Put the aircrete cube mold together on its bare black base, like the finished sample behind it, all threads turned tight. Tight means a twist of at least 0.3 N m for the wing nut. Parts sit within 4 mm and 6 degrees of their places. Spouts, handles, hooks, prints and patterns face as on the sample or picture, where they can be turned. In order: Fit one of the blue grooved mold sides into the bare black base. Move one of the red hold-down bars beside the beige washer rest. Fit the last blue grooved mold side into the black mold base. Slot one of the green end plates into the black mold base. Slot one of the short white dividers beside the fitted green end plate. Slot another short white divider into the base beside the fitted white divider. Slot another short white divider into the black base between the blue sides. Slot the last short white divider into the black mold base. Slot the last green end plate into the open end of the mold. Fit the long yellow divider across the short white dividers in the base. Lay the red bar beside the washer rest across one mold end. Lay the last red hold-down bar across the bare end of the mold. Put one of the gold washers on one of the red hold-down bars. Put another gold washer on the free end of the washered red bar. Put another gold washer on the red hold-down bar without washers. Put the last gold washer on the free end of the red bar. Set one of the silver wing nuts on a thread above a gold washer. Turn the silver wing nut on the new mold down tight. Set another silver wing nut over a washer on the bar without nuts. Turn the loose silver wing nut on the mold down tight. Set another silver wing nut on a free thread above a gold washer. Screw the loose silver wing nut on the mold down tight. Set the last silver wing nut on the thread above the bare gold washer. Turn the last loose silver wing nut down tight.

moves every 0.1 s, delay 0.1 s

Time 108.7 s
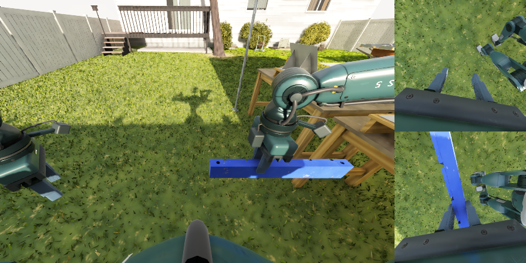C538 R542575309500600499500499400026e608501275 L407581296500600501569500427057e365541232 E500538

B555502500
B558502500
B561502501
B563502501
B564502501
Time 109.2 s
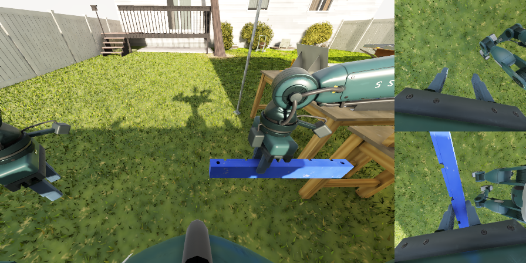C538 R542575309500600499500499400026e608501275 L407581296500600501569500427057e365541231 E500538

B567502500
B568502500
B570502501
B571502501
B572502501
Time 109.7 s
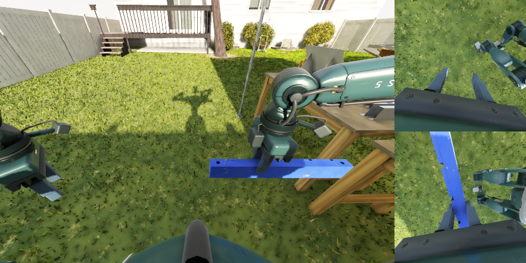C538 R542575309500600499500499400026e608501274 L407581295500600500569500427057e365541231 E500538

B574503500
B575503501
B576502501
B577502501
B577502500
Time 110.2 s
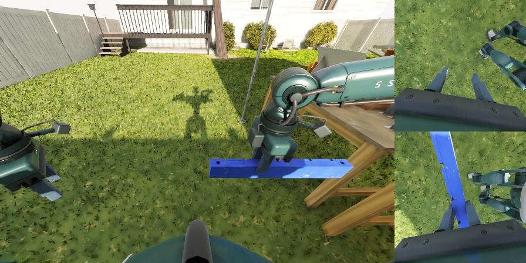C538 R542575309500600499500499400026e608501274 L407581295500600500569500427057e365541231 E500538

B578503501
B577503501
B577503501
B576502500
B577502501
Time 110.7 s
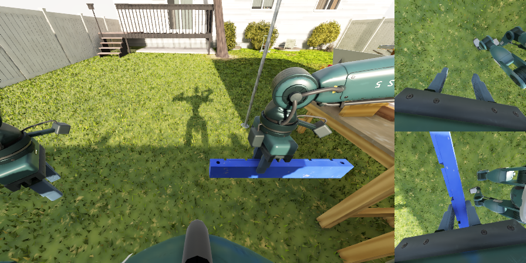C538 R542575309500600499500499400026e608501274 L407581296500600501569500427057e365541231 E500538

B576502501
B576502501
B575502500
B575503500
B573503501
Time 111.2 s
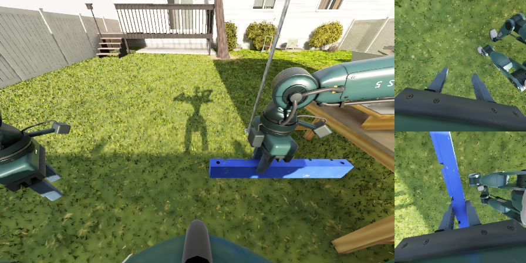C538 R542575309500600499500499400026e608501274 L407581296500600501569500427057e365541231 E500538

B571502501
B570502501
B569502501
B567502501
B565502500
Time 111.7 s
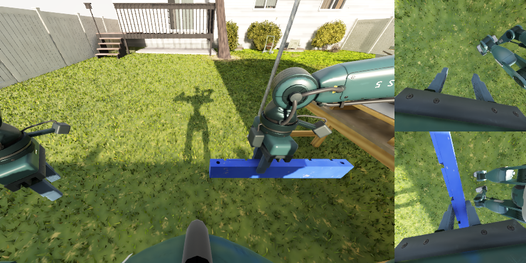C538 R542575309500600499500499400026e608501274 L407581295500600500569500427057e365541231 E500538

B564502500
B561502501
B558502501
B556502500
B554502500
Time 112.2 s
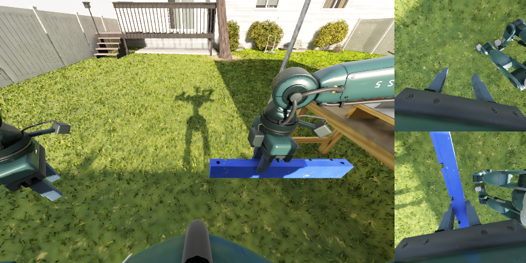C538 R542575309500600499500499400026e608501275 L407581295500600500569500427057e365541231 E500538

B551502501
B549501501
B546501500
B543501500
B540501500
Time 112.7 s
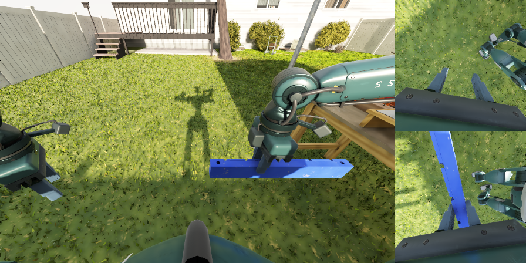C538 R542575309500600499500499400026e608501276 L407581295500600500569500427057e365541232 E500538

B537501501
B534501501
B530501500
B527501500
B524501500
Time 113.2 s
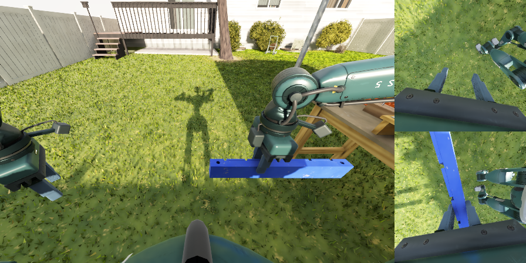C538 R542575309500600499500499400026e608501276 L407581295500600500569500427057e365541233 E500538

B521501500
B517501500
B513500500
B510500500
B506500500
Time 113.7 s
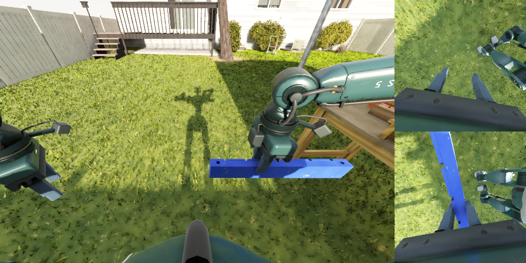C538 R542575309500600499500499400026e608501277 L407581295500600500569500427057e365541234 E500538

hold
hold
hold
hold
hold
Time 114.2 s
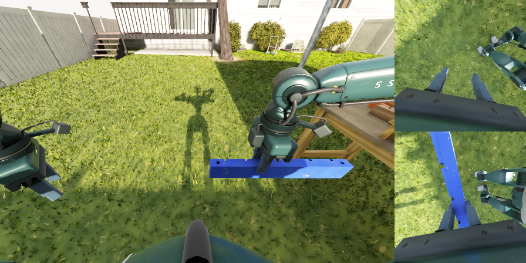C538 R542575309500600499500499400026e608501278 L407581296500600501569500427057e365541235 E500538

hold
B503500500
B506500500
B510499500
B514499500
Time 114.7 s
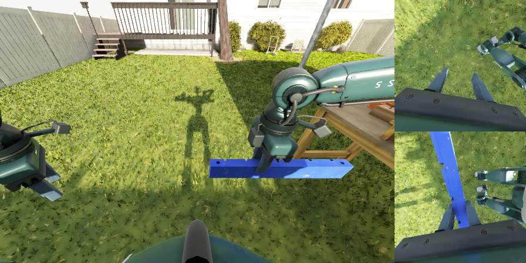C538 R542575309500600499500499400026e608501278 L407581296500600501569500427057e365541234 E500538

B517499499
B521499499
B524499500
B528499500
B531498499
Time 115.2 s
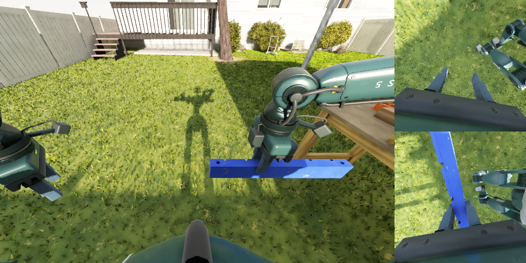C538 R542575309500600499500499400026e608501277 L407581296500600501569500427057e365541233 E500538

B535498499
B538498499
B541498499
B544497499
B547497499
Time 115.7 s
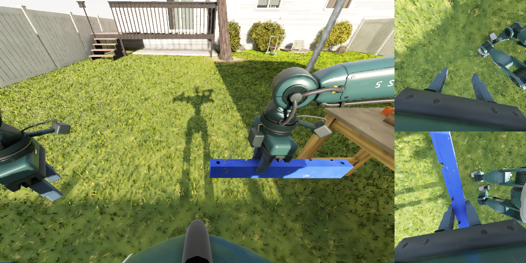C538 R542575309500600499500499400026e608501276 L407581296500600501569500427057e365541232 E500538

B550497499
B552497499
B555497499
B558497499
B561497499
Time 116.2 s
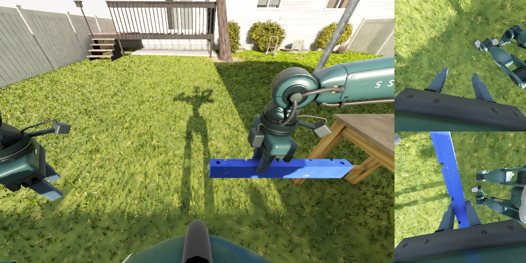C538 R542575309500600499500499400026e608501275 L407581296500600501569500427057e365541232 E500538

B562497499
B564496499
B566496499
B568496498
B569496498
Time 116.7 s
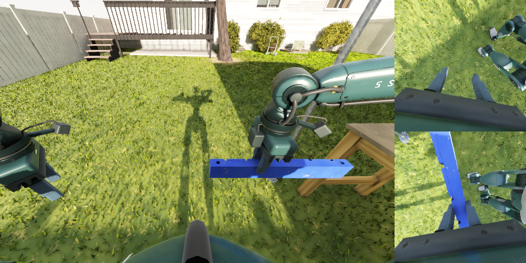C538 R542575309500600499500499400026e608501275 L407581296500600501569500427057e365541231 E500538

B571496499
B573496499
B573496498
B574496498
B575496499
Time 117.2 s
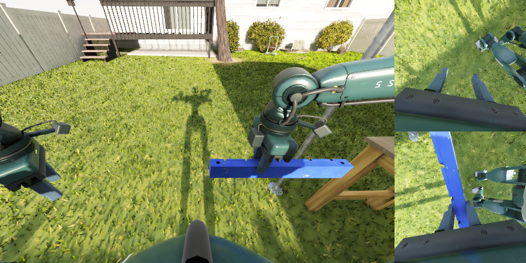C538 R542575309500600499500499400026e608501274 L407581295500600500569500427057e365541230 E500538

B576496499
B577496498
B577496498
B577496499
B577495499
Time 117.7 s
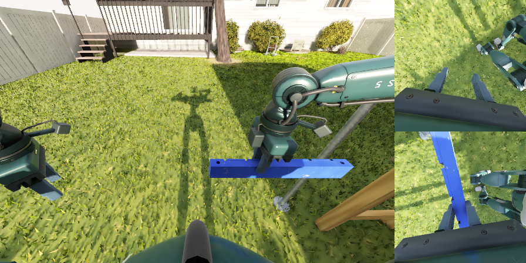C538 R542575309500600499500499400026e608501274 L407581295500600500569500427057e365541230 E500538

B577495498
B576496498
B575496498
B574496499
B574496499
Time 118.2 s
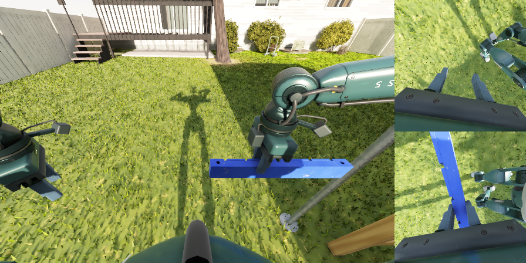C538 R542575309500600499500499400026e608501274 L407581295500600500569500427057e365541230 E500538

B573496499
B572496498
B570496498
B569496498
B567496499
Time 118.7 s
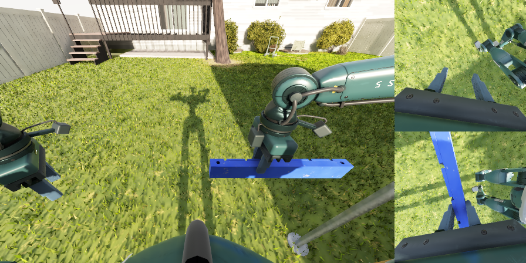C538 R542575309500600499500499400026e608501274 L407581295500600500569500427057e365541231 E500538

B564496499
B563497499
B561497499
B559497499
B556497499
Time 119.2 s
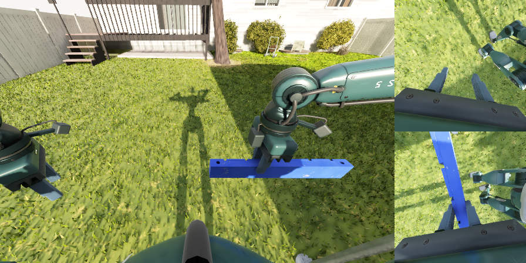C538 R542575309500600499500499400026e608501275 L407581295500600500569500427057e365541231 E500538

B553497499
B550497499
B548497499
B545497499
B542498499
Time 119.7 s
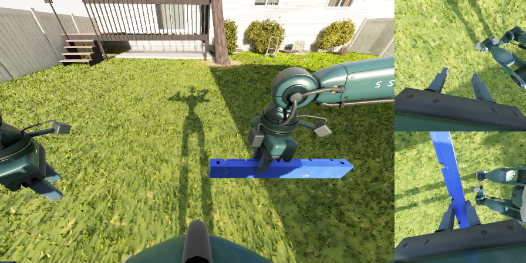C538 R542575309500600499500499400026e608501275 L407581295500600500569500427057e365541232 E500538

B539498499
B536498499
B532498499
B528499499
B525499500
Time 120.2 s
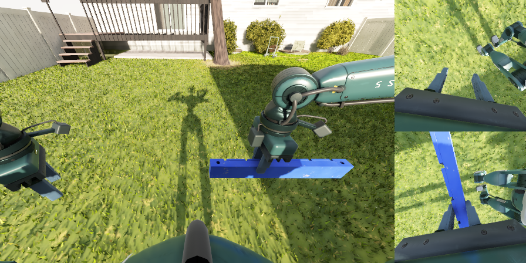C538 R542575309500600499500499400026e608501276 L407581295500600500569500427057e365541233 E500538

B522499500
B518499500
B514499499
B511499500
B508499500
